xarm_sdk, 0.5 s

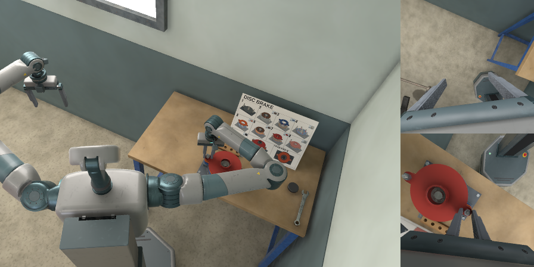R 382 -444 101, 0 0 -100, 11 99 0, 27. L 595 323 269, 0 0 -100, 0 -100 0, 128. Base. Camera -464 -218 1442, 59 -12 -80, -8 -99 8
right.set_servo_cartesian([381.8, -444.4, 100.5, -179.8, 0.0, 173.6])
right.set_gripper_position(178)
left.set_servo_cartesian([594.7, 323.4, 269.5, 180.0, 0.1, 0.1])
left.set_gripper_position(850)
base.move(0.0, 0.0, 0.0)

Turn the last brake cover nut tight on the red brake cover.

right.set_servo_cartesian([381.7, -444.5, 100.5, -179.8, -0.1, 182.7])
right.set_gripper_position(52)
left.set_servo_cartesian([594.7, 323.6, 269.4, 179.9, 0.1, 0.1])
